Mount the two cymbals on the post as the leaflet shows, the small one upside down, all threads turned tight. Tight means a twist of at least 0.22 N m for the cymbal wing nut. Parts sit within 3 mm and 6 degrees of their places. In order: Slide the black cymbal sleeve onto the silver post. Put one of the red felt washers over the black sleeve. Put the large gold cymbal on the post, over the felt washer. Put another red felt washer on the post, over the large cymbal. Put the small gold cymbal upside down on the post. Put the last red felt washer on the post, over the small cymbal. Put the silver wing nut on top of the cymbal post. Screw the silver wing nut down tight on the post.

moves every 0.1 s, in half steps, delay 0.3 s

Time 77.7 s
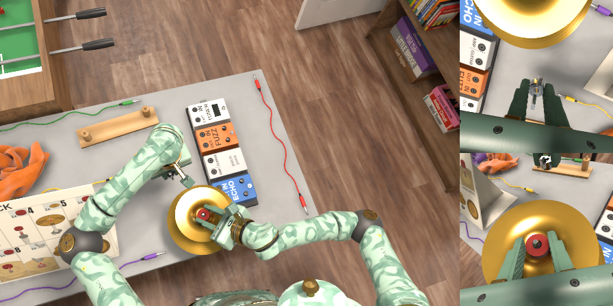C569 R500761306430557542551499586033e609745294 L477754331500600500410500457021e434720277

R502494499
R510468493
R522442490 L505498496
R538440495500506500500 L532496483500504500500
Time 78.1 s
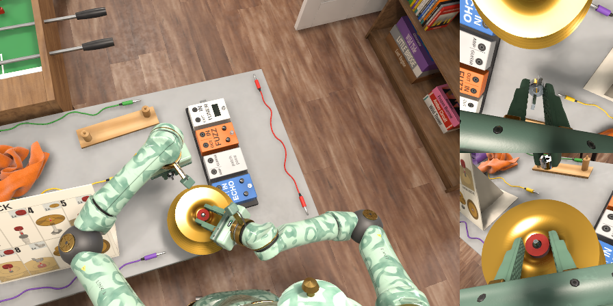C569 R500761305430557542551500586036e609745295 L477754331500600500410500457021e434720277

R553454510500512500500 L560496467500510500500
R578478538500522500500 L577498448500514500500
R600502561500532500500 L581502433500516500500e514504511
R608514569500536500500 L566508429499514498500e512510506
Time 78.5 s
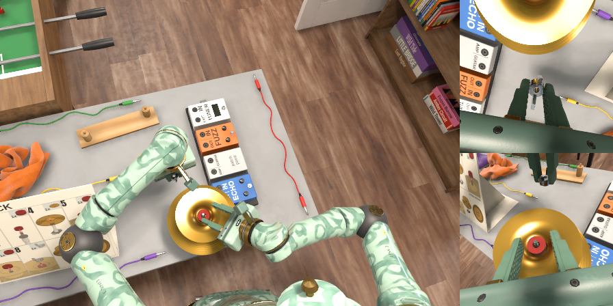C569 R508750305431557545554500584040e613741297 L483753328500600500408500460021e435720279

R611518571500538500500 L543508437499512498500e504508500
R611520571499538498500 L521504464
R610520570499538498500 L507502486497502499500
R611520571500538500500
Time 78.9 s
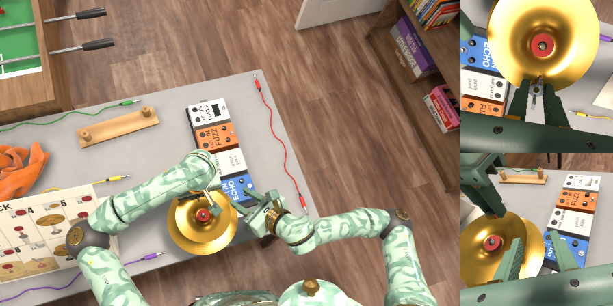C569 R531752319445557561574500568040e630740293 L498755314500600501405500470021e437721280

R608518569500536500500
R593514556502532499500
R570512540502524499500
R537506522500514500500
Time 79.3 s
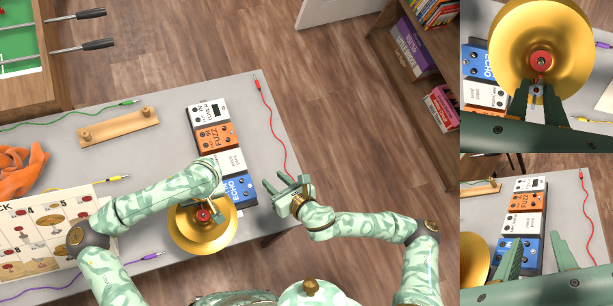C569 R557756336465558574591500542040e646738286 L498755312500600500404500470021e437721280

hold
hold
hold
L502500490
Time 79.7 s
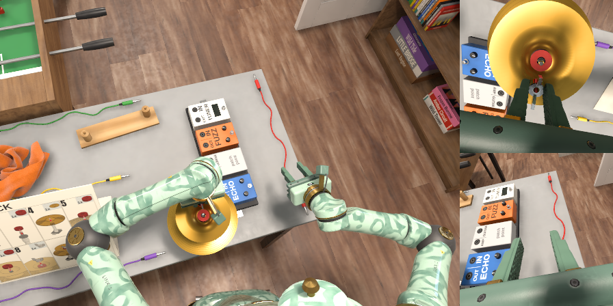C569 R564757340472557577594500534040e650737283 L498755312500600500404500470021e437721280

L506502480
L509502472
L510504469
L508508474
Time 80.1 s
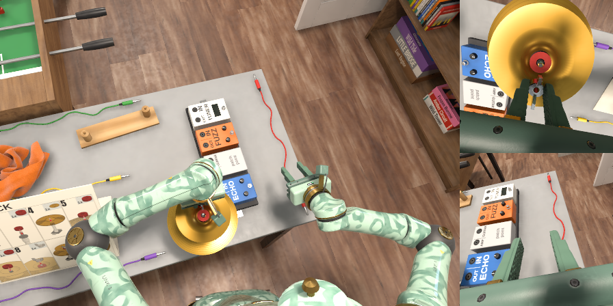C569 R564757340472557577594500534040e650737283 L499755309500600500404500471021e437721280

L506512484500502500500
L503510492
hold
hold
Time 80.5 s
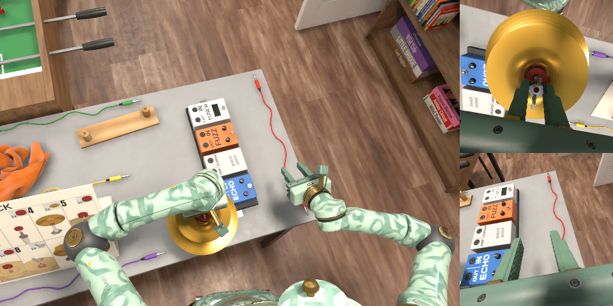C569 R564757340472557577594500534040e650737283 L501757305500600500404500471021e436721279

L500498500
hold
L500500500
L499504498
L499506498
L500506500
